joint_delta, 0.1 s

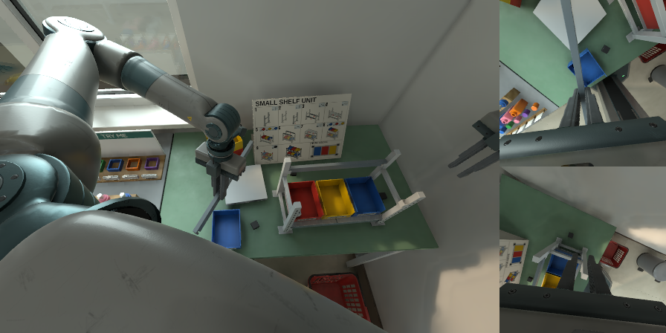R joints 85 49 -92 87 -93 84 -97, 665 -358 348, 0 0 -100, -71 -71 0, 22. L joints 81 52 -112 137 -101 75 -94, 323 239 259, -25 0 -97, 0 -100 0, 12. Torso joints 935. Base. Head 27 58. Camera 118 31 865, 47 24 -85, 45 -89 0

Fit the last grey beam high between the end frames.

R500500500500500500499500 L555400533488584530489488 B500500500
